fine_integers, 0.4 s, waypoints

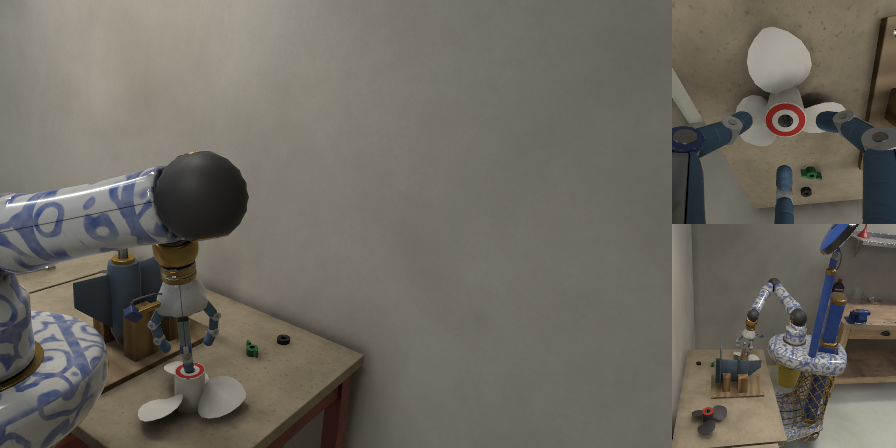R 377 45 124, 12 2 -99, 38 92 6, 70, tips 0 -43 147, 38 22 146, -37 22 146. Base. Camera 35 -729 635, 63 72 -29, 77 -63 9
37667,4476,12423,5906,29723,567,7038,0,-4322,14672,3768,2182,14623,-3689,2173,14612,0,0,0

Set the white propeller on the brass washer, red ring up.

38479,4761,6692,6272,30780,-9,7093,0,-4326,14675,3736,2154,14623,-3635,2150,14612,3,-19,1
